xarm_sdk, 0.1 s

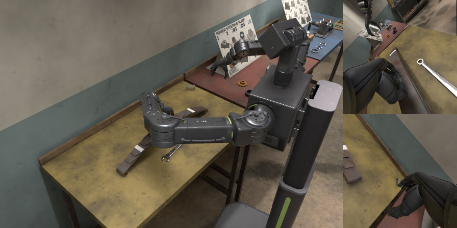R 433 -328 162, 0 0 -100, 99 10 0, 58, tips 12 4 105, 18 75 105, 4 74 105, -10 75 102, -23 76 91. L 494 104 102, 0 2 -100, 15 99 2, 5, tips 15 -26 90, 15 -51 91, 5 -37 53, -8 -34 48, -18 -34 43. Base. Camera -122 1065 1038, 42 -67 -61, -85 -53 1
right.set_servo_cartesian([433.3, -327.7, 162.1, 179.9, 0.0, 95.9])
right.set_gripper_position(609)
right.move_thumb(12.3, 4.2, 104.6)
right.move_index(17.9, 74.9, 105.4)
right.move_middle(3.6, 74.3, 105.1)
right.move_ring(-10.4, 75.2, 101.9)
right.move_little(-23.2, 76.4, 91.2)
left.set_servo_cartesian([494.4, 104.5, 101.5, 178.9, -0.1, 171.7])
left.set_gripper_position(54)
left.move_thumb(15.0, -26.1, 89.6)
left.move_index(15.0, -50.6, 91.4)
left.move_middle(5.4, -37.2, 53.0)
left.move_ring(-7.9, -34.4, 47.9)
left.move_little(-17.8, -33.9, 43.0)
base.move(0.0, 0.0, 0.0)

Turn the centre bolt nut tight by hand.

right.set_servo_cartesian([433.2, -327.3, 162.1, 179.9, 0.0, 95.9])
right.set_gripper_position(610)
right.move_thumb(12.7, 3.9, 104.7)
right.move_index(17.9, 74.7, 105.4)
right.move_little(-23.1, 76.6, 91.7)
left.set_servo_cartesian([493.3, 103.7, 101.9, 180.2, 0.1, 154.6])
left.set_gripper_position(31)
left.move_index(15.0, -50.1, 91.4)
left.move_middle(5.4, -36.8, 53.5)
left.move_ring(-7.9, -33.3, 49.0)
left.move_little(-17.8, -33.9, 44.1)
base.move(0.0, 0.1, 0.0)
